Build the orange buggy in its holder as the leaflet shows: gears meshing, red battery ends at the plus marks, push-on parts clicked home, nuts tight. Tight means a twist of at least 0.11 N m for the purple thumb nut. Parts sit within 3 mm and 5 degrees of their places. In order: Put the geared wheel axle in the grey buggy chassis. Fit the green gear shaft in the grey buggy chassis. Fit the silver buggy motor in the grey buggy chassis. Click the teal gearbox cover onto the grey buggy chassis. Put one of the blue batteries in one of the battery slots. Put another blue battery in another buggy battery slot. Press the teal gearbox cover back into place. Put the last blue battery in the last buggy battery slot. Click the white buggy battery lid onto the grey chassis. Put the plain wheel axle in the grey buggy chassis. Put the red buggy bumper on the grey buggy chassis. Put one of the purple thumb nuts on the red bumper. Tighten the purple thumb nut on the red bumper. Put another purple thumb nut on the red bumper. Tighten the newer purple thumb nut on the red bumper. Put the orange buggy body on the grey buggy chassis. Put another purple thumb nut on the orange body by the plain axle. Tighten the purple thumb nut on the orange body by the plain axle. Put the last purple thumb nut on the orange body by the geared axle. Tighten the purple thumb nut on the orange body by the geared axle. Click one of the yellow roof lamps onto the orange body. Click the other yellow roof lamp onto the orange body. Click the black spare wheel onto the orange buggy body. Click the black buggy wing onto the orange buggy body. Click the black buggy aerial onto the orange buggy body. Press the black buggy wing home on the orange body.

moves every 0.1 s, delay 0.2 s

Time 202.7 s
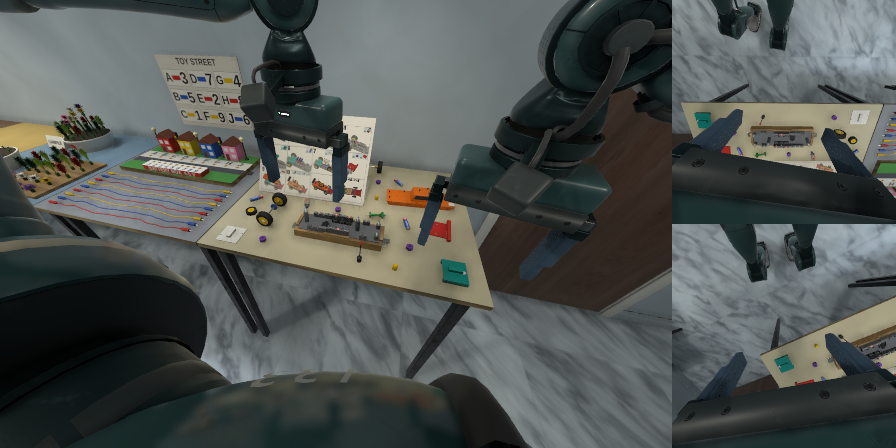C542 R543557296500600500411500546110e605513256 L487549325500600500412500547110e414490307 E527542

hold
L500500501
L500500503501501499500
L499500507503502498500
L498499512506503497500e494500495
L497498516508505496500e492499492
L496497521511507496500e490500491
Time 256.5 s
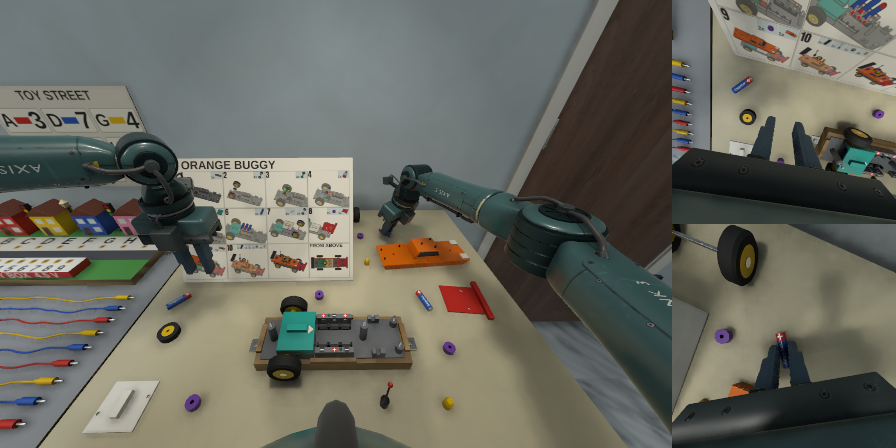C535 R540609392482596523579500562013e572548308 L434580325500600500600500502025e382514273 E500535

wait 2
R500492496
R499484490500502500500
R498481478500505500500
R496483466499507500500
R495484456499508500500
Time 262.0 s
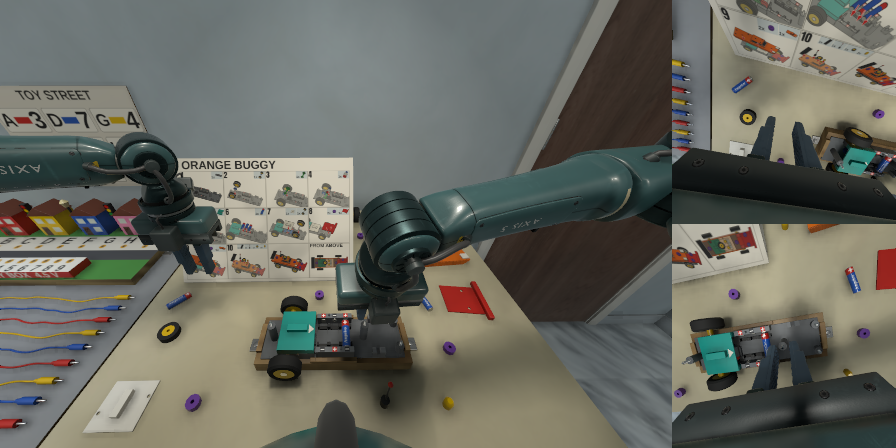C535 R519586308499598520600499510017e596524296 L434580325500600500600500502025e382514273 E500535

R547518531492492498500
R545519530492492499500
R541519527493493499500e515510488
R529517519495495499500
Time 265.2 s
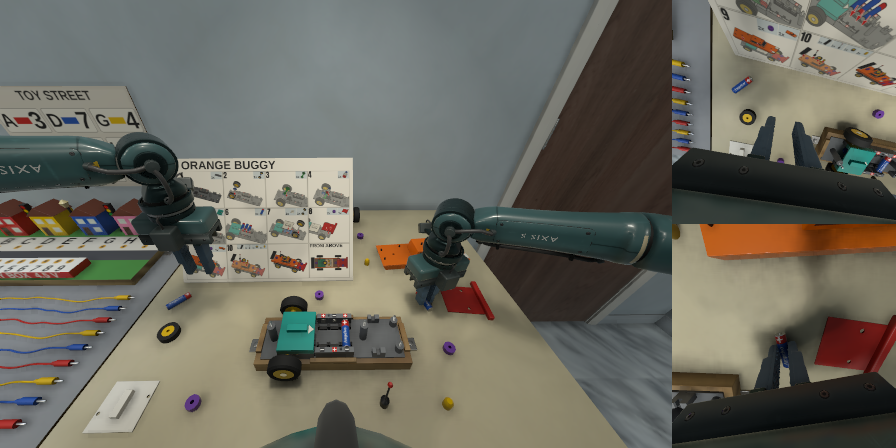C535 R549607328499600499596501527013e610538288 L434580325500600500600500502025e382514273 E500535

R443480496499507516500e485497513
R441481492498507517500e484500513
R442481485498507517500e488503510
R445481477498507518500e490502507
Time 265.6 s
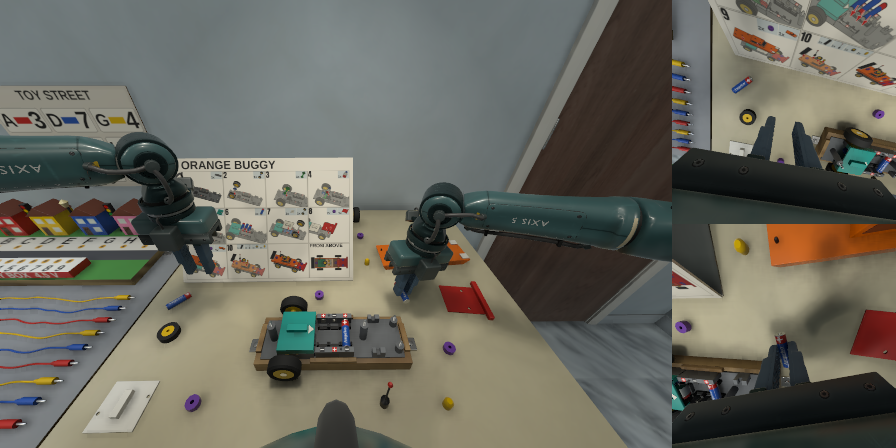C535 R526598326478598499596521518013e604537293 L434581325500600500600500502025e382514273 E500535

R450480468497507518500
R455483462496507517500
R461494461496506516500
R467505465497505514500
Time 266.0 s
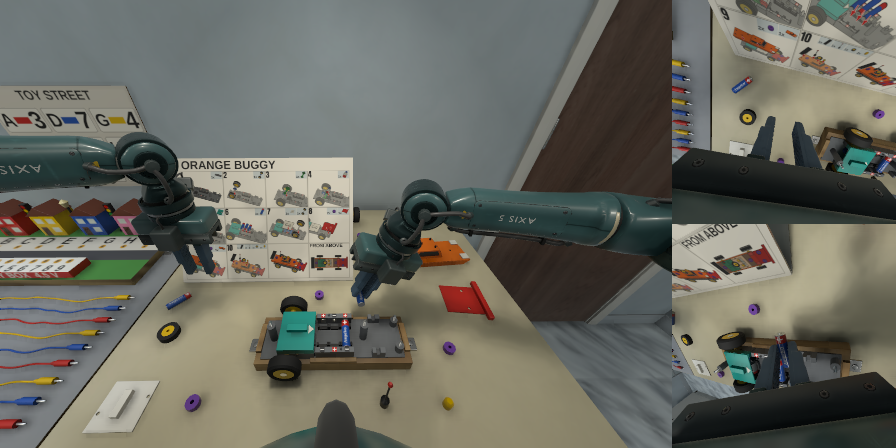C535 R504590314455589500589545507013e601538295 L434580325500600500600500502025e382514273 E500535

R480513478498503509500
R492515491
R498511498
R500505499500500500500
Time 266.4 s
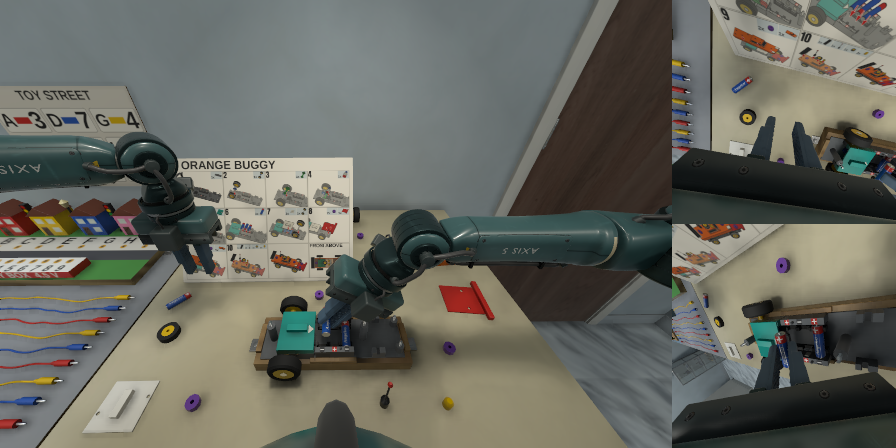C535 R495593304443582499582557501013e600543296 L434580325500600500600500502025e382514273 E500535

R500500500
hold
hold
hold
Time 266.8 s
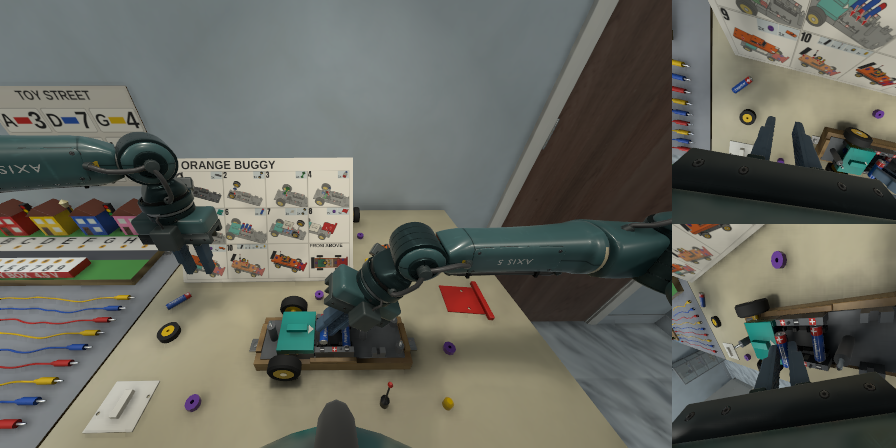C535 R494595304443582499582557501013e600544296 L434580325500600500600500502025e382514273 E500535

R500503501
R500507502
R500510502
R500511501
R499511500
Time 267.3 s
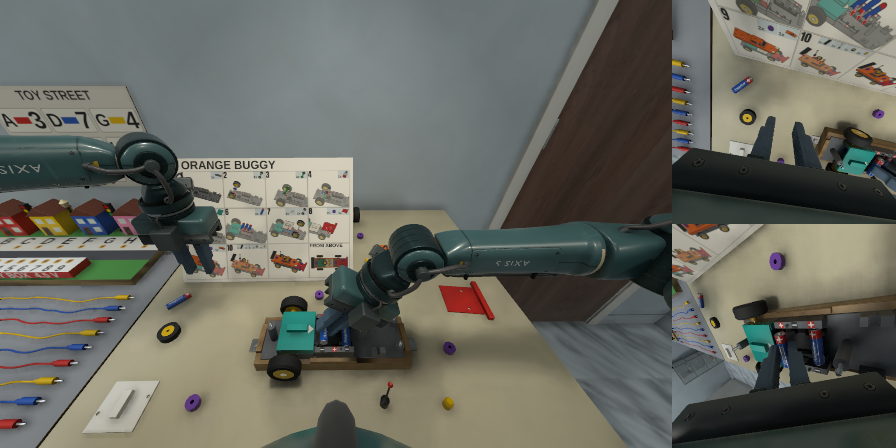C535 R494598304443582499582557501013e600545296 L434580325500600500600500502025e382514273 E500535

R498510499
R499508500
R499506500
R500504500
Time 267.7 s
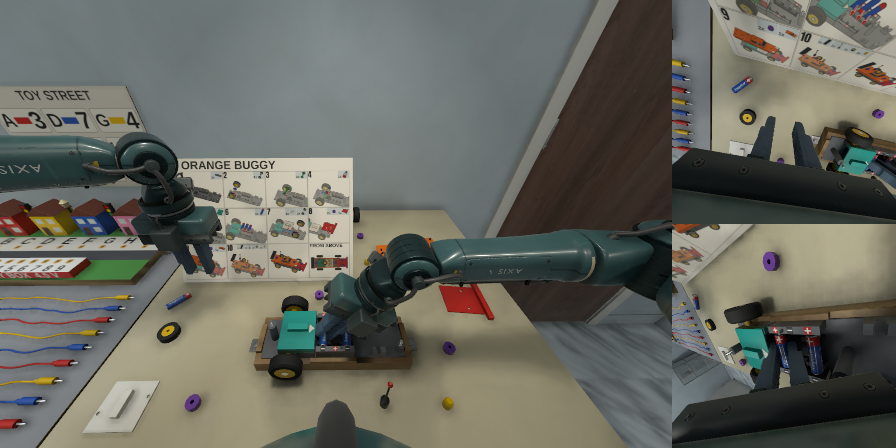C535 R494601304443582499582557501013e599547297 L434580325500600500600500502025e382514273 E500535

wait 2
R500503500
R501501500500500500510
R501501500500500500503
hold
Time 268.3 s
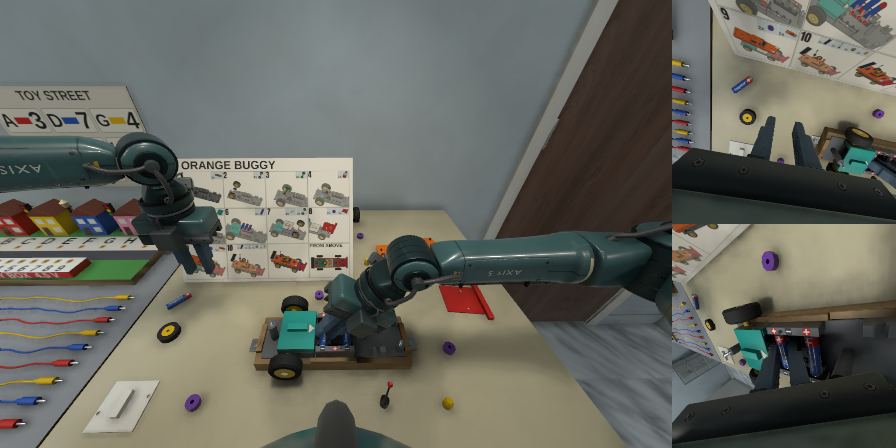C535 R494600304442582499582558501017e600547296 L434580325500600500600500502025e382514273 E500535

hold
hold
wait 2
R505493500
R509486500500500497500
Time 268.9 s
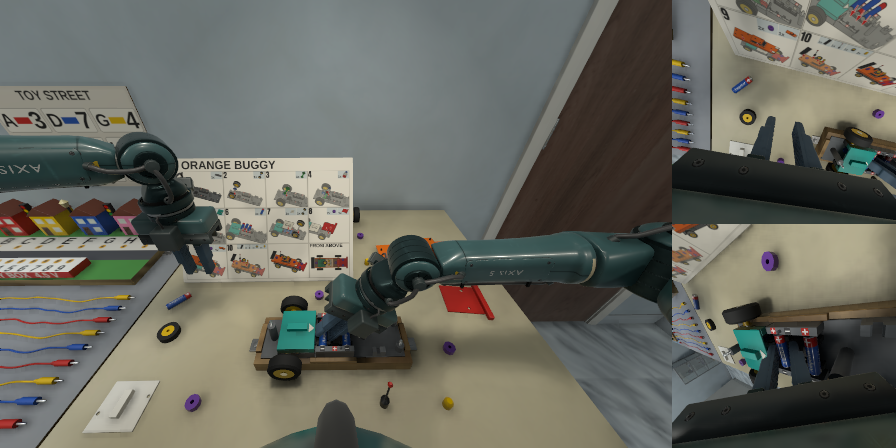C535 R494601304442582499582558501016e600547296 L434580325500600500600500502025e382514273 E500535

R502481500501500490500e487475509 Le500499500
R492482499501500481500
R483486499500500476500
R479492499500500475484
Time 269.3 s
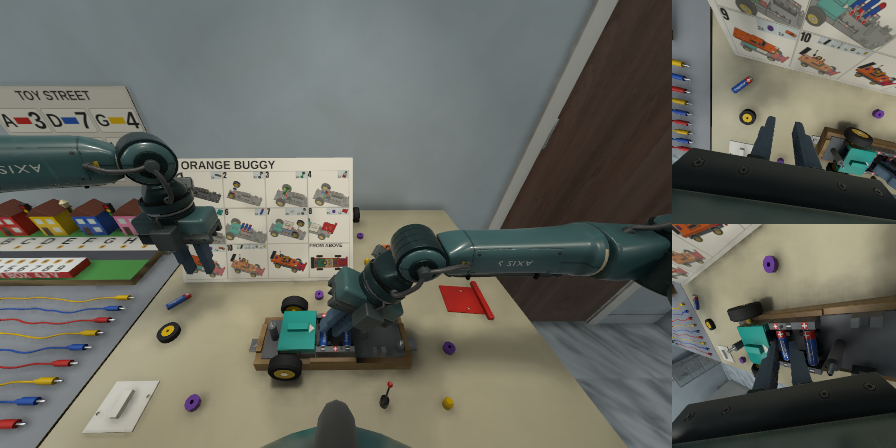C535 R495594304455589500589545501016e594538300 L434580325500600500600500502025e382514273 E500535

R478495499500500476500
R478498499501500477500
R483502499501500482500
R489505499500500488500
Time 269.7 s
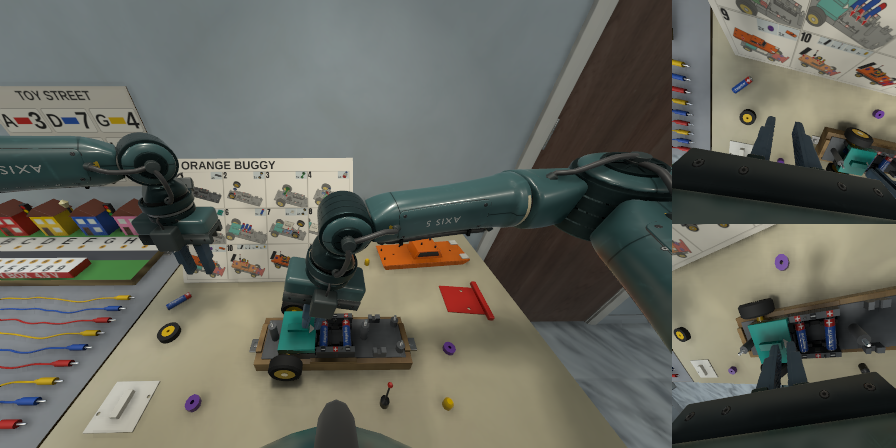C535 R487591304485599500599515501001e566527308 L434580325499600500600501502025e382514273 E500535

R495506500500501494500
R498507500
R500508500
R500509500
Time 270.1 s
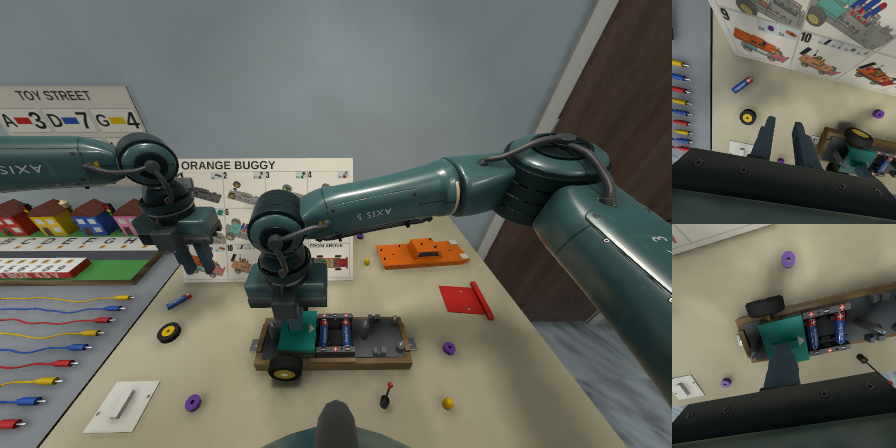C535 R483594304501600500600499501000e556526308 L434580325500600500600500502025e382514273 E500535

R500511500
R501513500
R501513500
hold
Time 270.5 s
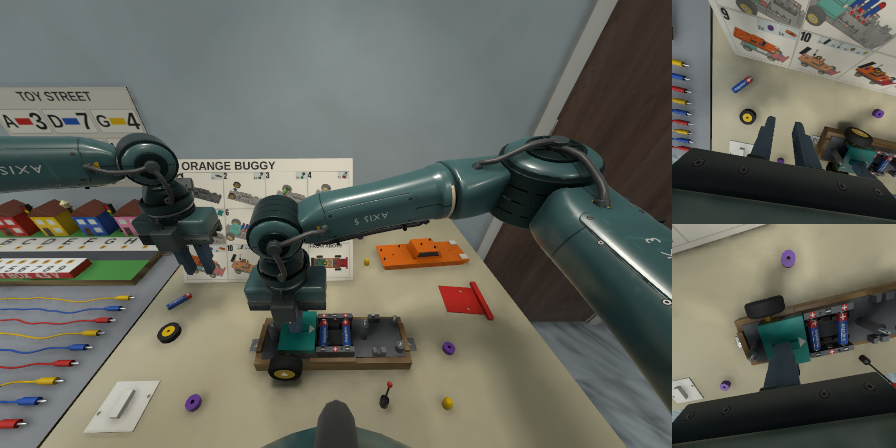C535 R482594304500600501600500501000e556527309 L434580325500600500600500502025e382514273 E500535

hold
R501504500 L493506502500507501504e495510499
R506495501 L485513503501515502500e491517497
R524489505 L474521503503524504500
R543485509 L466526503504532506500
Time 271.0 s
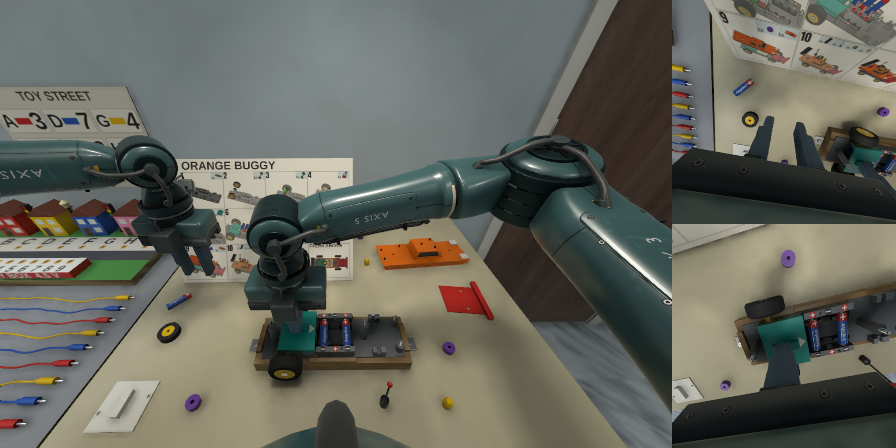C535 R483593304501600500600499501000e557526308 L432583325498600501600502491029e380517272 E500535

R555488512 L463530503503536508500e484525485
R559491513500499500525 L463530504503535508500
R562493513e560497480 L470523503502528507500
R562493513 L480515502501519505500
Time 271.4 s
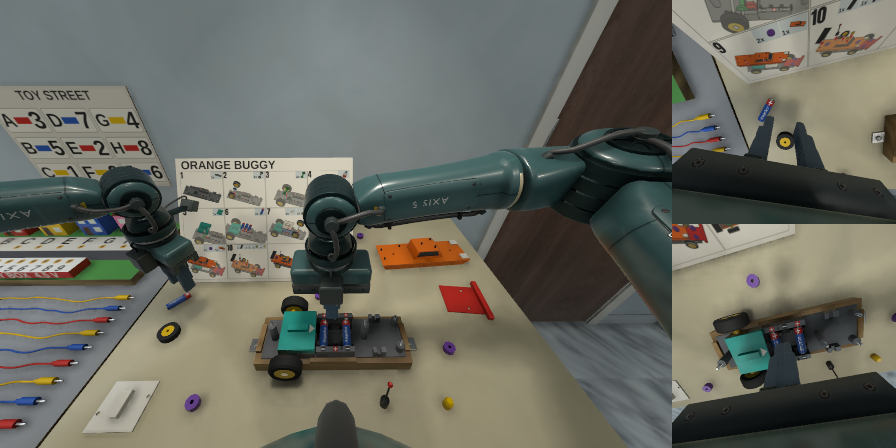C535 R508588309500600500600500502002e579524304 L415596327490599510580514441029e374527266 E500535

R562493514 L491508501500509503500
R562494514 L497503500500503501500
R562494513 L500500500
R562493513
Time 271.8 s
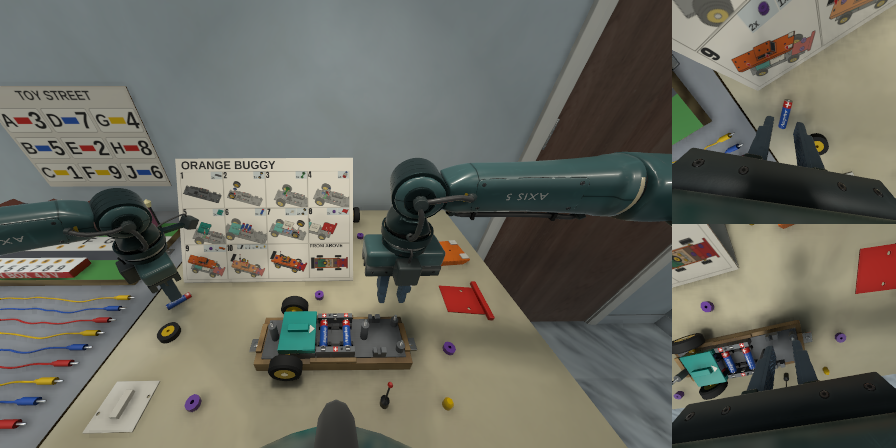C535 R535585315500600500600500502025e603525292 L411599327488599511571517432029e372529264 E500535

R561493514e536505463
R561494514e530504464
R561494513
R559494513
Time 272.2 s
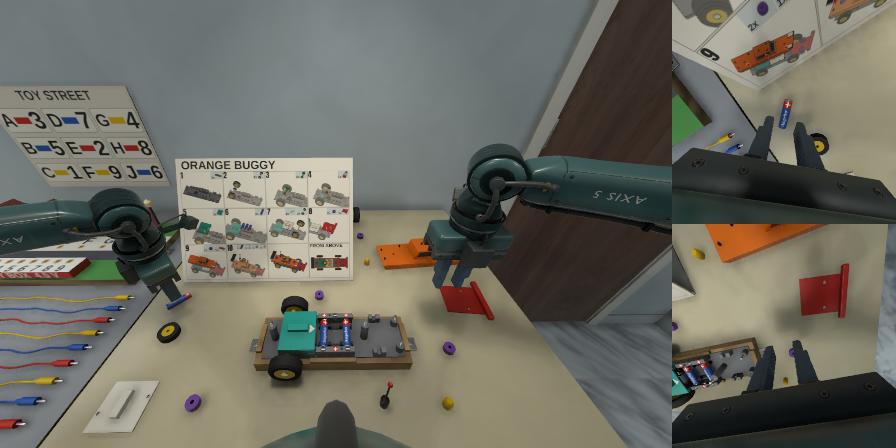C535 R558583320500600500600500502025e619528276 L411599328488599511571517432029e372529264 E500535

R548495511
R533496507
R517498504
hold
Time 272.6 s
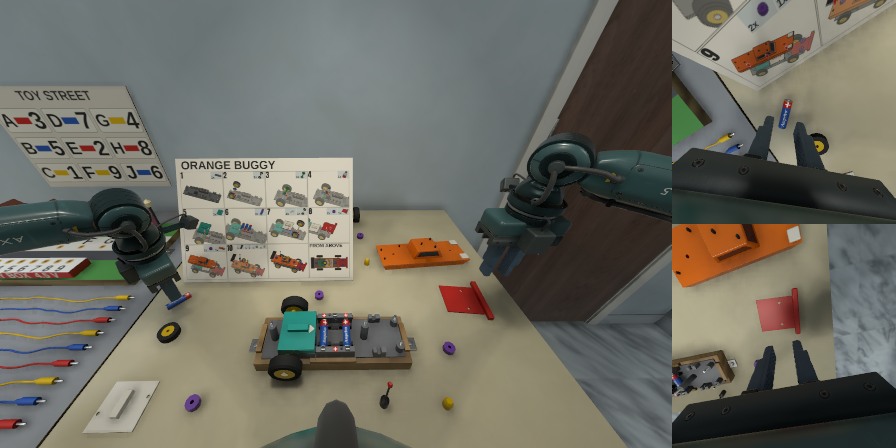C535 R578581324500600500600500502025e625531266 L411599328488599511571517432029e372529264 E500535

hold
hold
hold
L500506500500499500500
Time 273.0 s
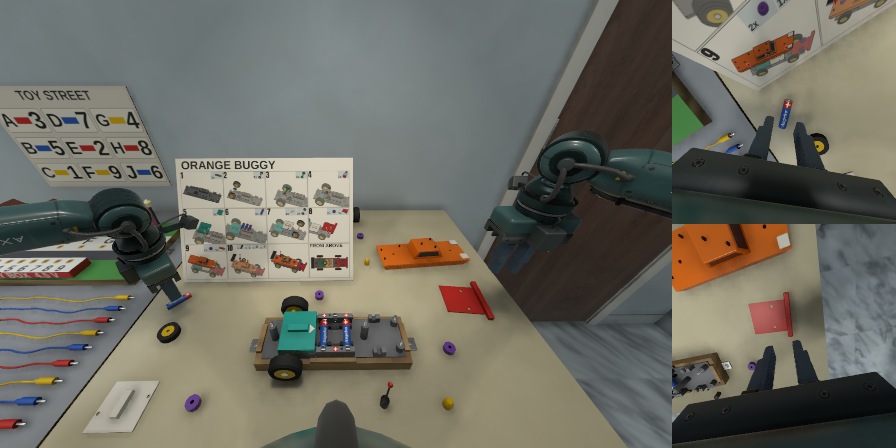C535 R580580324500600500600500502025e626531266 L411599328488599511571517432029e372529264 E500535

L500512501501499500500e500506502
L499517502e499511502
L499518502e500510503
L498515501500499500500
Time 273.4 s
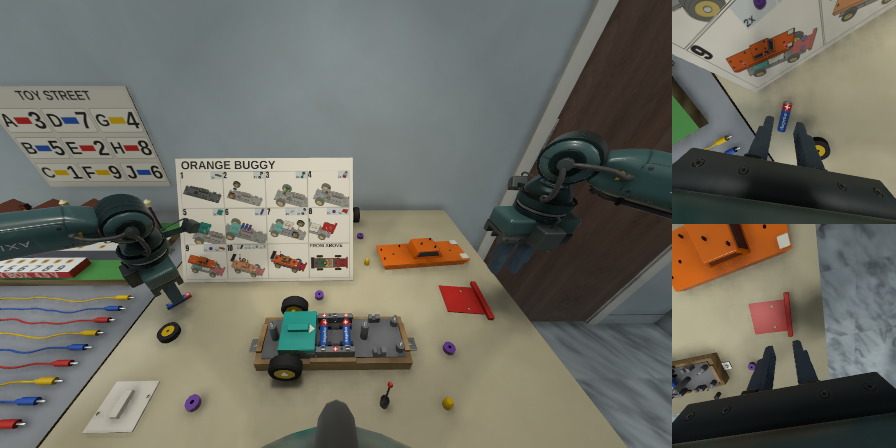C535 R579580324500600500600500502025e626531266 L411605328488598512572517433029e372532265 E500535

L499511501
hold
L500502500
L500501500
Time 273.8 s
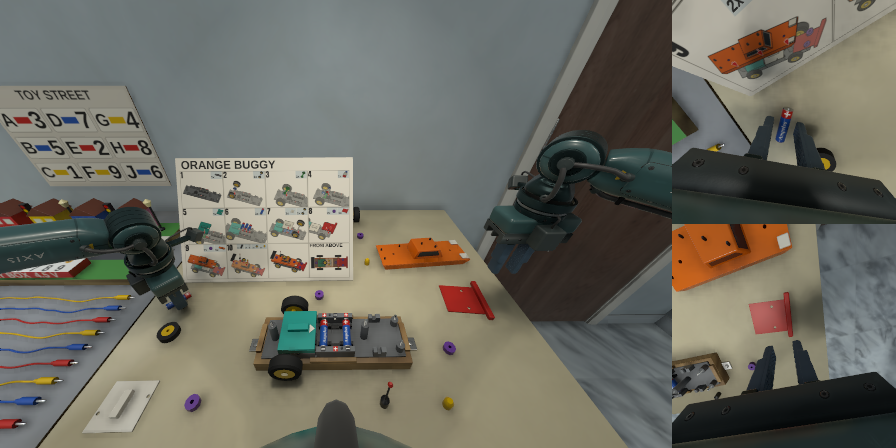C535 R579580324500600500600500502025e626531266 L411608329487599512572517433029e372533266 E500535

L500501500500500500478
hold
hold
hold
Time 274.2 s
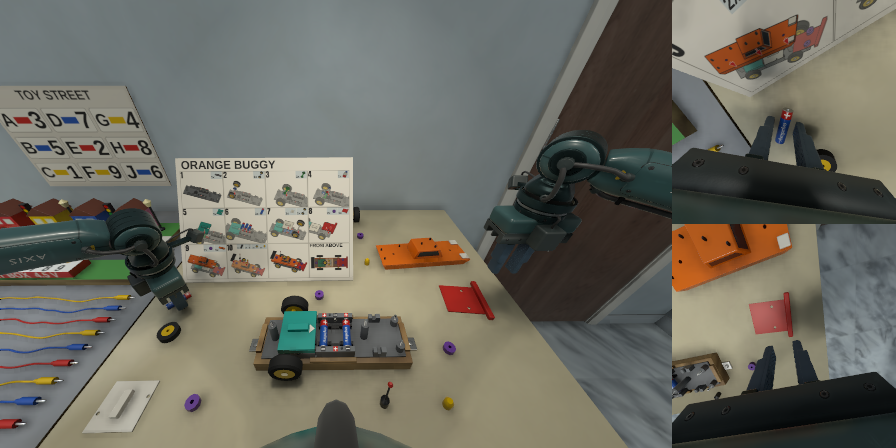C535 R579580324500600500600500502025e626531266 L411608329487598512572517433018e372533266 E500535

hold
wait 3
L500490500
L502478499500502500500
L510467497499508501500
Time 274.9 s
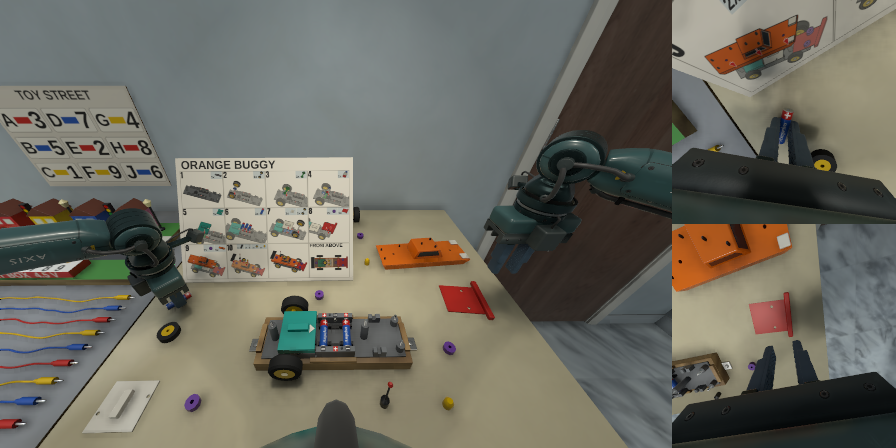C535 R579580324500600500600500502025e626531266 L411608328487599512572517433013e372533266 E500535

L519461495497515501500
L534464492495525502500
L546472487494535502500
L553483485493541502500e518481524
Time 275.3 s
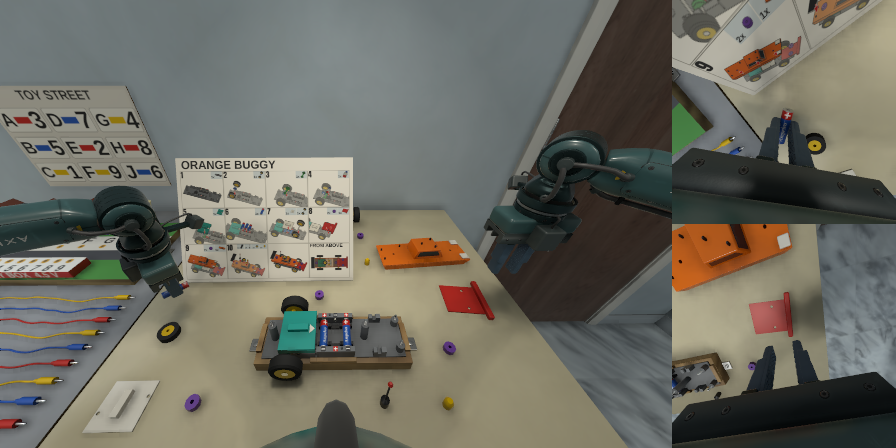C535 R579580324500600500600500502025e626531266 L419592326488599511555516418013e374528267 E500535

L556492485493543501500
L557496484493544501500
L557497484494544500500
L557497484495544500500
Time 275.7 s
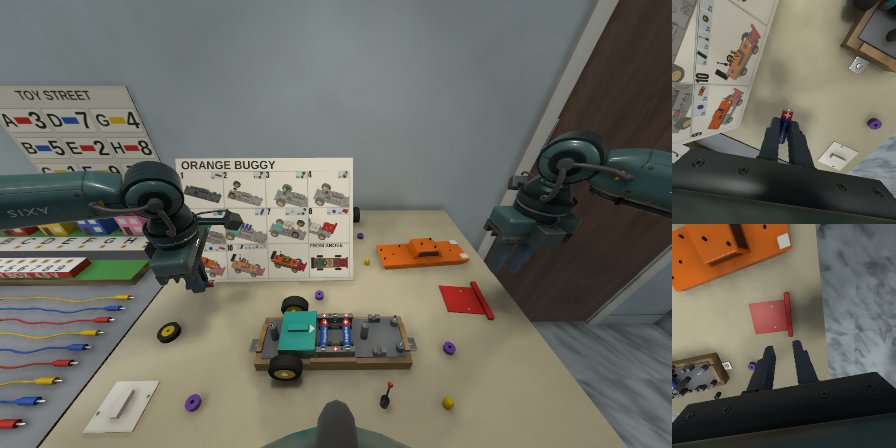C535 R579580324500600500600500502025e625531266 L439587320491599508504509400013e383522278 E500535

L558498484495544500500e536490531
L557497484495544499500e540492530
L557496484495544499500e541495528
L557498484496544499500e544499527
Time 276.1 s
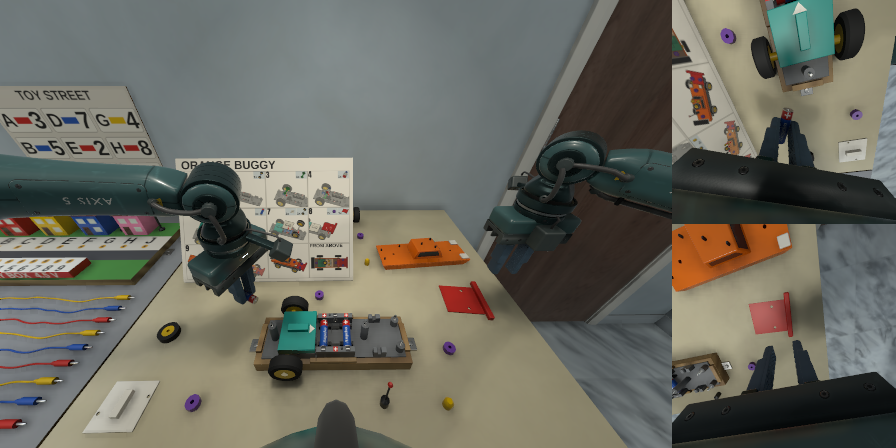C535 R579580324500600500600500502025e626531266 L463586313494600505442501419013e398518292 E500535

L556502484496544498500e546502524
L552509485497541498500
L545516488498535498500
L529519492499523498500
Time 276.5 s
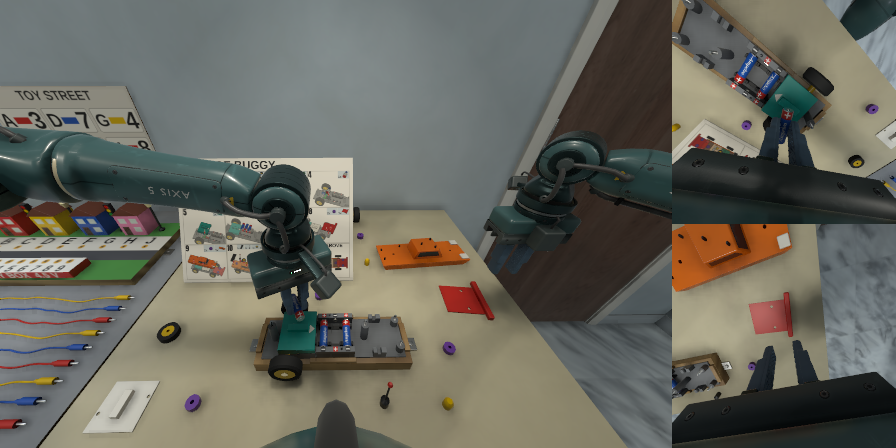C535 R579580324500600500600500502025e625531266 L490587306498600501402498478013e417519302 E500535

L513519497499511499500
L503512500
hold
hold
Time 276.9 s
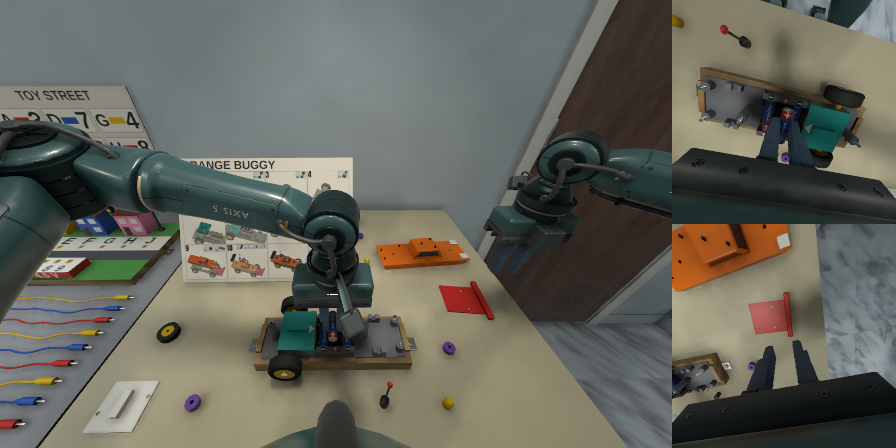C535 R579580324500600500600500502025e626531266 L498594304499600500400499500013e425524306 E500535

hold
L501503501
L501507502500499499500
L501508502
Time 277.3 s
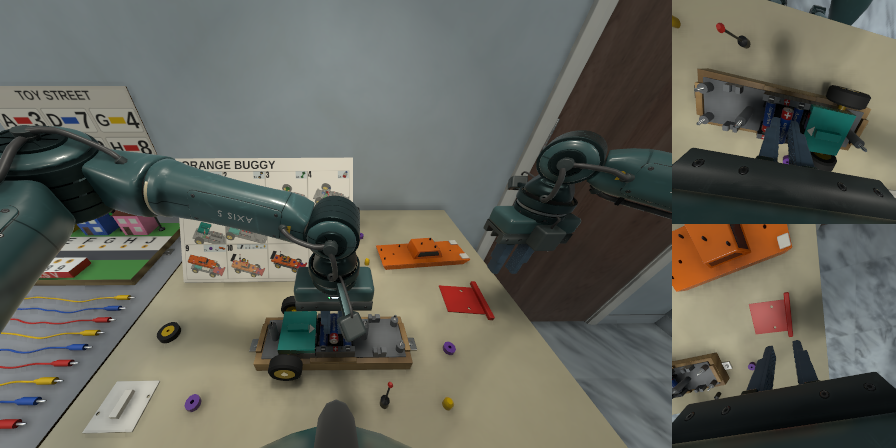C535 R579580324500600500600500502025e626531266 L498595304499600500400499500013e425524306 E500535

L500507502
L500506501
L500504500
L500502500
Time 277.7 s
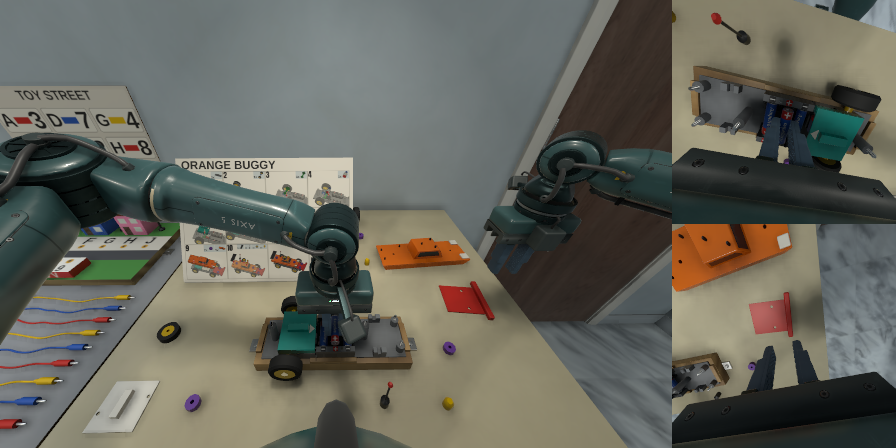C535 R579580324500600500600500502025e626531266 L498598304500600500400500499013e425526307 E500535

hold
hold
L500501499500500500510
L500501499500500500505
hold
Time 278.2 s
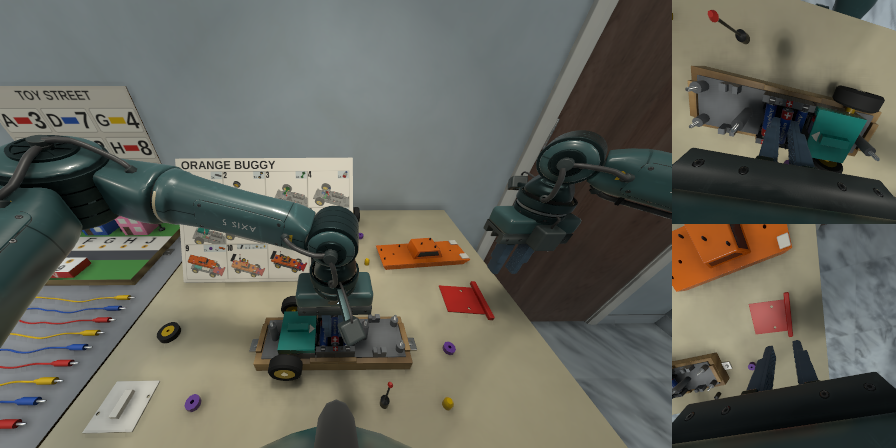C535 R579580324500600500600500502025e626531266 L499598304500600500400500499013e425526307 E500535

hold
hold
hold
L499498500
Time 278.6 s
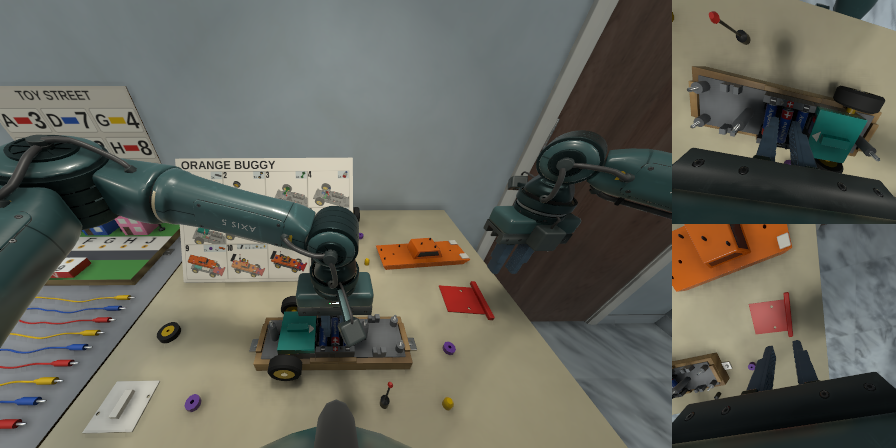C535 R579580324500600500600500502025e626531266 L499598304500600500400500499017e425526307 E500535

L499495500
L500493500
L500493500500500500482
L500495500
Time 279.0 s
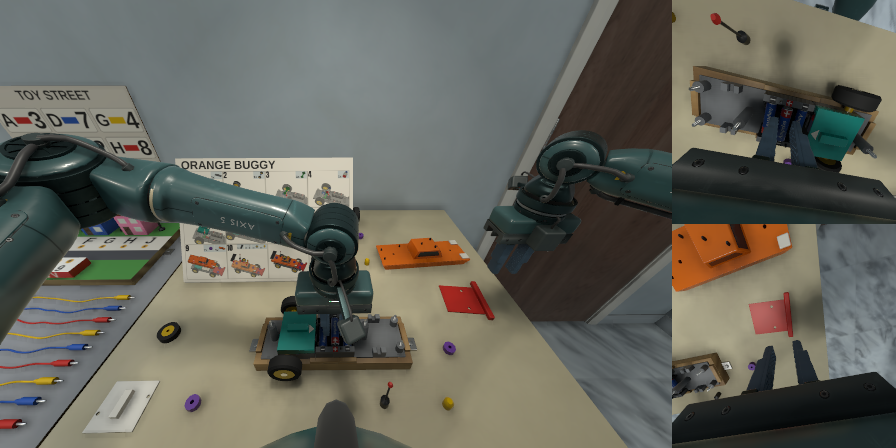C535 R579580324500600500600500502025e626531266 L499596304500600500400500499018e425525306 E500535

hold
hold
hold
L500502501
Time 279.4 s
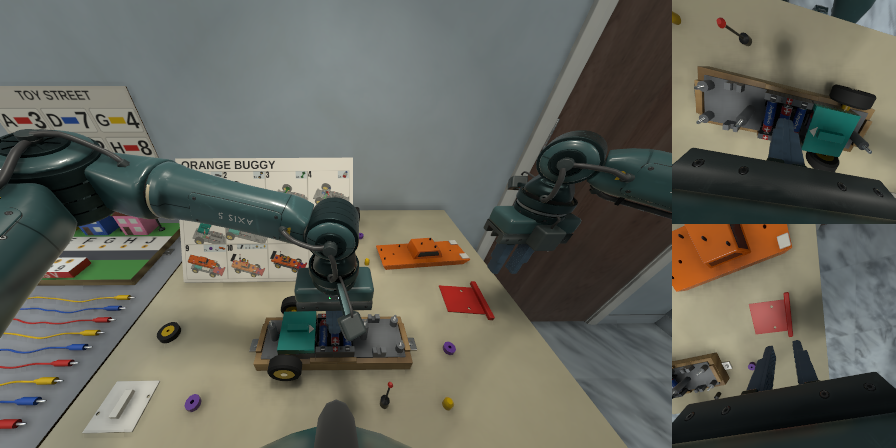C535 R579580324500600500600500502025e626531266 L498595304500600500400500499000e425525306 E500535

L500504501
L500507500
L500508500
L500508499
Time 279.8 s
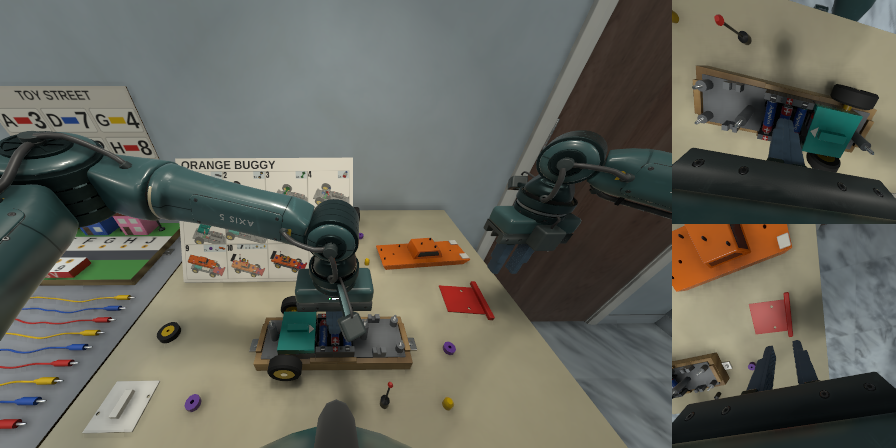C535 R579580324500600500600500502025e625531266 L499597305500600500400500499000e425525306 E500535

L499507500
L499505500
hold
hold
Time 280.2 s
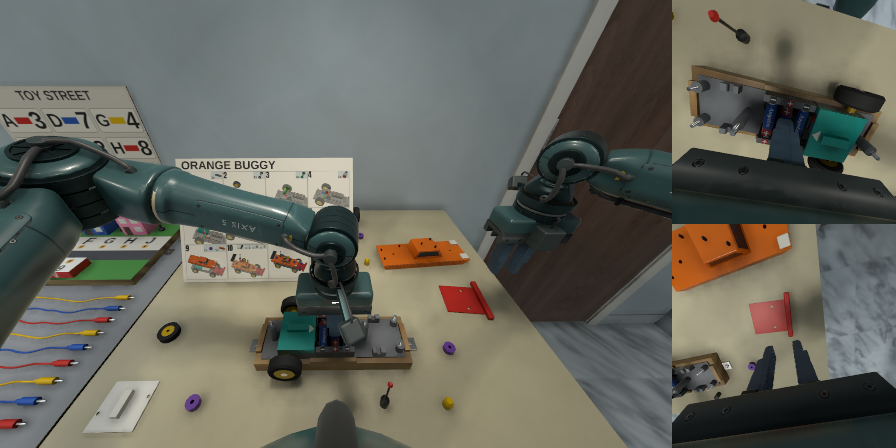C535 R579580324500600500600500502025e626531266 L499598305501600500400501499000e425526307 E500535

L499506500
L499507500
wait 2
L499499499
L497490499
L488477497e487485493
L476471493499500500500e474482488
L460479490498500500500e459490483
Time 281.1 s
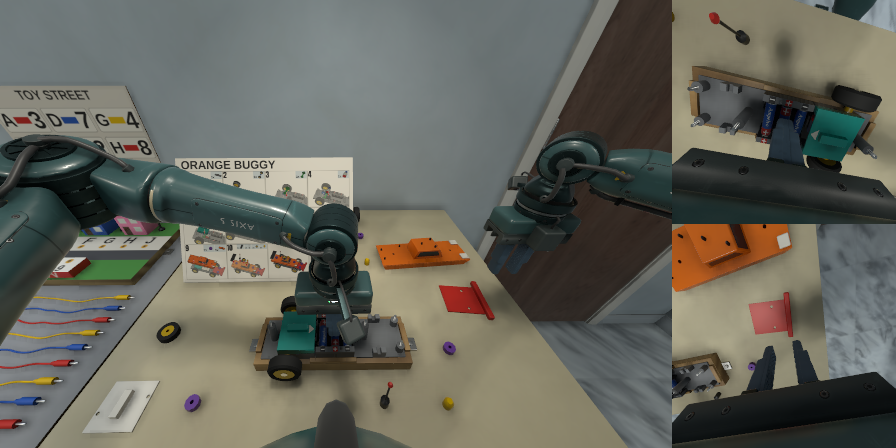C535 R579580324500600500600500502025e625531266 L498595304500600500400500499000e423523305 E500535

R500500500 L449492488497500500526e449500478
L444502486496500500500e445506473
L443507485496500500500
L443510485496500501500
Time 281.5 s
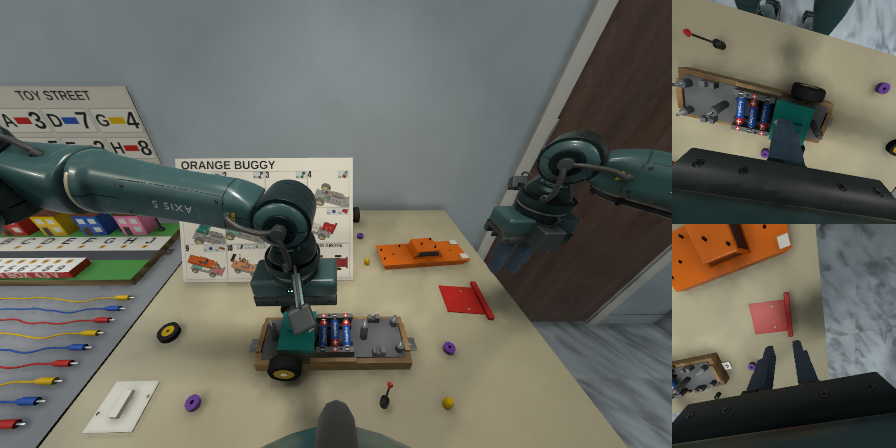C535 R579580324500600500600500502025e626531266 L480588300501600497400501499004e402522296 E500535

L443511485497500501500
L442511485497500501500
L442510485497500500500
L443510485496500501500e464517441
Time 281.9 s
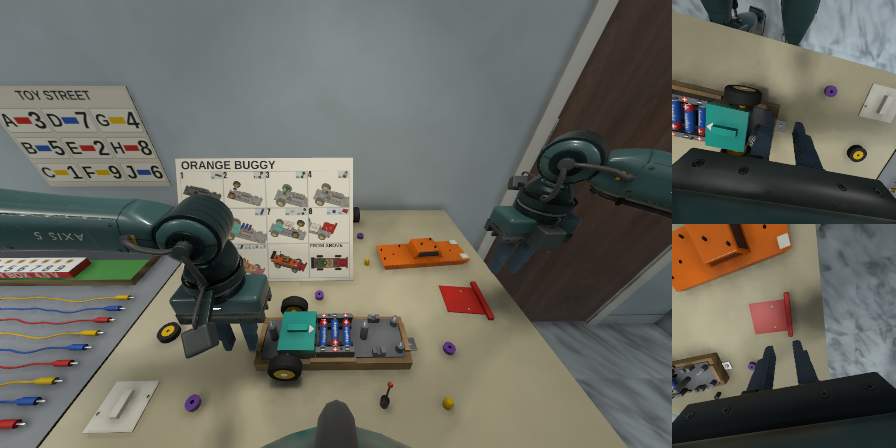C535 R579580324500600500600500502025e626531265 L455592293501600492400501499026e380529278 E500535

L443510485496500501500e471517438
L443510485497500501500
L445510485497500501500
L456508488497500501500
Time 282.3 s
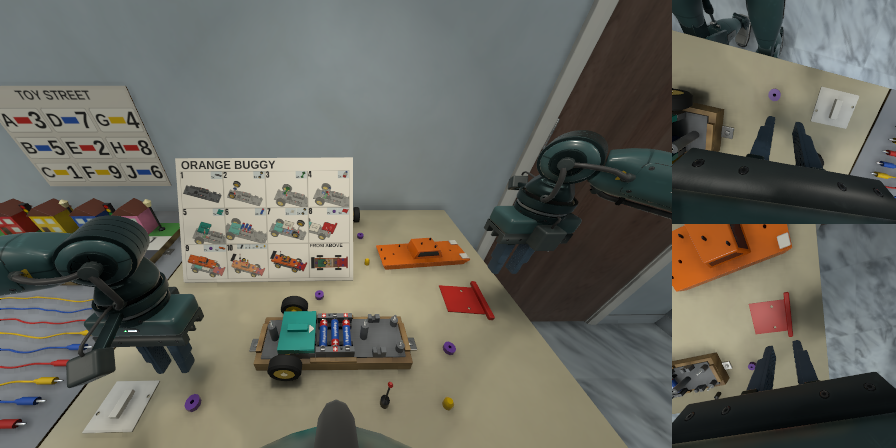C535 R579580324500600500600500502025e626531266 L428596286501599487400501499026e366538250 E500535

L469505492
L484503497
L494502499
hold
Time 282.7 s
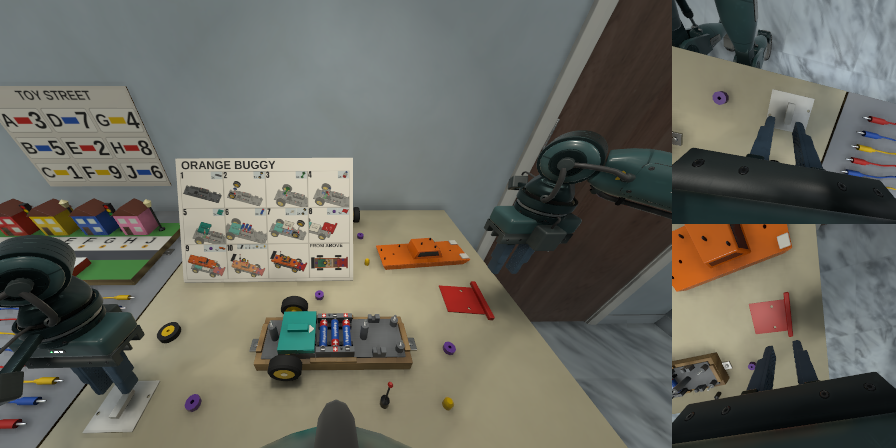C535 R580580324500600500600500502025e626531266 L415599283501599485400501499026e364543235 E500535

L500500500
L500501500
L501506500
L502512498
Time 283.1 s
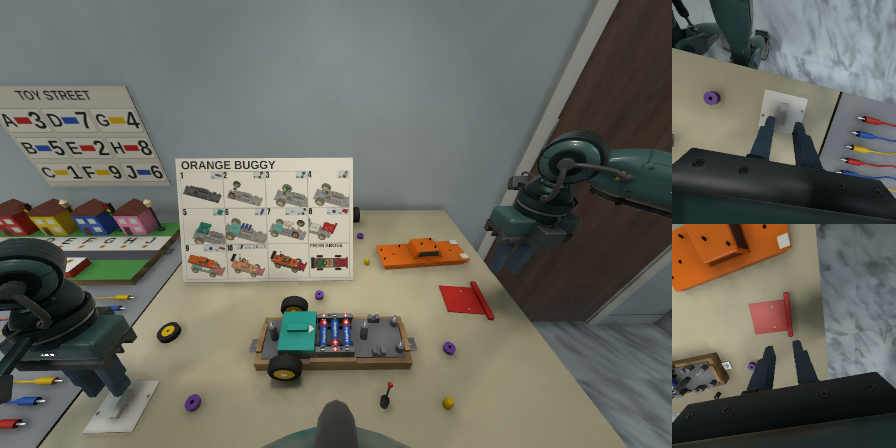C535 R579580324500600500600500502025e626531266 L414599283500599485400500499026e364543235 E500535

L502516497
L501517497
L500515497
L500511498
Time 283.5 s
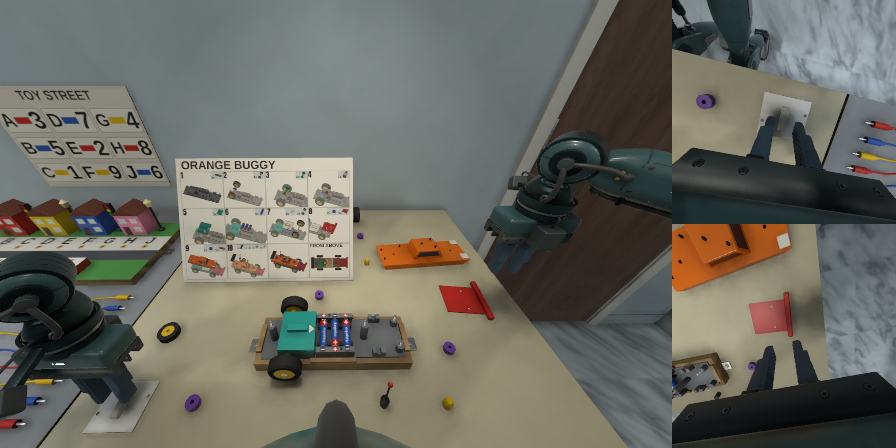C535 R579580324500600500600500502025e626531266 L415606281500599484400500499026e364543235 E500535

L500506499
hold
hold
L500500500499500500474
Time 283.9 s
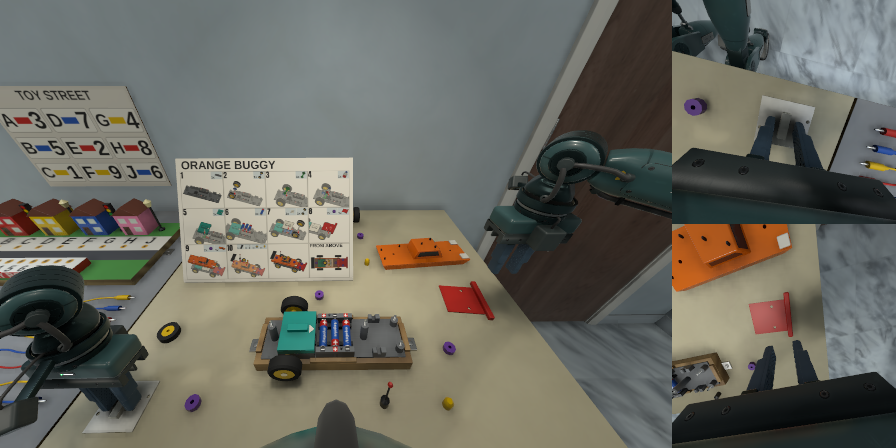C535 R579580324500600500600500502025e626531266 L415608281500599485400500499026e364544235 E500535

hold
L500500500500500500500
hold
hold
hold
